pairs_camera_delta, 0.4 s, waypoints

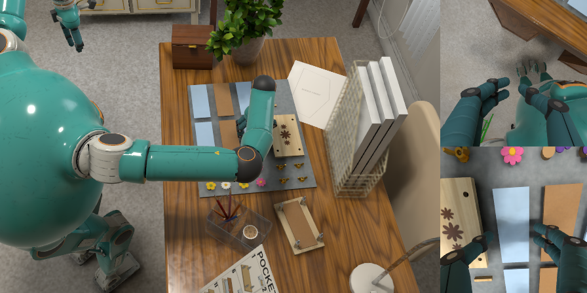R 116 -46 1505, -5 55 84, -99 7 -10, 67, tips 0 -43 146, 12 41 146, -12 41 146. L -418 -299 1304, -6 54 84, 51 74 -44, 14, tips 0 16 146, 12 -14 147, -12 -14 147. Base. Camera 1271, 5 -54 -84

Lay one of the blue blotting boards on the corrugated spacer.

R: position x=-1 y=+9 z=+14 rotation rx=+0.2 ry=-0.1 rz=+0.0 grip=+1 thumb thumb_x=+0 thumb_y=-1 thumb_z=+0 index index_x=+0 index_y=+0 index_z=+0 middle middle_x=+0 middle_y=+1 middle_z=+0 | L: position x=+0 y=+0 z=+0 grip=+1 thumb thumb_x=+0 thumb_y=+1 thumb_z=+0 index index_x=+0 index_y=-1 index_z=+0 middle middle_x=+0 middle_y=-1 middle_z=+0 | base forward=+0 left=+0 turn_left=+0.0
